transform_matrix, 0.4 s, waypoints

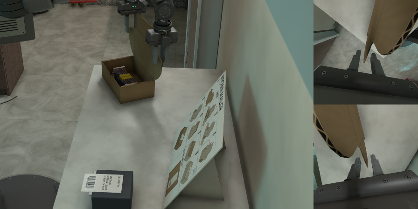R 586 -167 187, -3 3 -100, 100 -3 -3, 28. L 591 133 188, -2 -4 -100, -100 -1 2, 28. Base. Camera -102 -1604 1010, 36 76 -54, 91 -41 3
right matrix: 0.032 0.999 -0.026 0.586 0.999 -0.031 0.033 -0.167 0.033 -0.027 -0.999 0.187; gripper: 0.028
left matrix: 0.011 -1.000 -0.023 0.591 -0.999 -0.010 -0.036 0.133 0.036 0.024 -0.999 0.188; gripper: 0.028
base: 0.000 0.000 0.000

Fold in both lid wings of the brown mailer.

right matrix: 0.032 0.999 -0.023 0.585 0.999 -0.031 0.034 -0.167 0.033 -0.024 -0.999 0.185; gripper: 0.000
left matrix: 0.012 -1.000 -0.020 0.590 -0.999 -0.011 -0.036 0.132 0.035 0.021 -0.999 0.186; gripper: 0.000
